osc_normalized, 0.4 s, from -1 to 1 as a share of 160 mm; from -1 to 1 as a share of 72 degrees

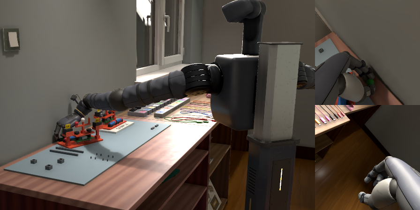R 572 -499 211, -4 -8 -100, 81 -59 1, 13, tips 15 27 124, 15 66 126, 7 44 74, -10 40 66, -22 39 60. L 594 647 16, 20 21 -96, 45 -89 -10, 10, tips 15 -33 124, 24 -57 125, 7 -58 125, -9 -40 61, -21 -39 55. Base. Camera -1165 890 551, 90 -38 -21, -38 -92 2

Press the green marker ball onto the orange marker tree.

[0.000, 0.000, 0.000, 0.000, 0.000, 0.000, 0.75, 0.000, 0.000, 0.000, 0.000, 0.000, 0.000, 0.000, 0.000, 0.000, 0.000, 0.000, 0.000, 0.000, 0.000, 0.000, -0.007, 0.001, 0.029, 0.000, 0.000, 0.000, 1.00, -0.001, -0.001, -0.002, 0.005, 0.001, 0.001, -0.004, -0.010, 0.001, 0.001, -0.005, -0.019, -0.006, -0.007, -0.017, 0.000, 0.000, 0.000]
